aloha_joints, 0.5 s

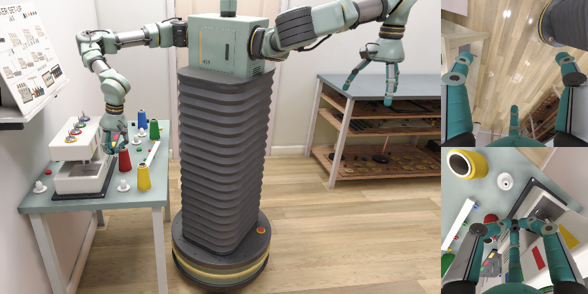R joints 86 35 -109 106 100 -91 152, 490 -195 151, 11 -13 -99, 63 -76 17, 14, tips 0 -14 146, 14 8 146, -13 7 146. L joints 106 24 65 110 25 127 85, 164 587 440, 0 0 -100, 0 -100 0, 142, tips 0 82 147, 71 -41 147, -71 -41 147. Torso joints 407. Base. Camera 1150 662 698, -76 -46 -46, -53 85 3
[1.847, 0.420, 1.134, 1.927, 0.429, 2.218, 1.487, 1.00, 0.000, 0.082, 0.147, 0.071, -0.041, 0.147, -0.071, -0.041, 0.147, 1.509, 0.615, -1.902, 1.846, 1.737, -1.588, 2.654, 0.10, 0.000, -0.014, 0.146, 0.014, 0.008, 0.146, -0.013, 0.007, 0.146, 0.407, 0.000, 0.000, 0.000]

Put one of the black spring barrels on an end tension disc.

[1.847, 0.419, 1.134, 1.927, 0.428, 2.218, 1.487, 1.00, 0.000, 0.082, 0.147, 0.071, -0.041, 0.147, -0.071, -0.041, 0.147, 1.723, 0.641, -1.838, 1.661, 2.055, -1.717, 2.427, 0.00, 0.000, -0.007, 0.142, 0.003, 0.002, 0.140, -0.002, 0.001, 0.141, 0.407, 0.000, 0.000, 0.000]
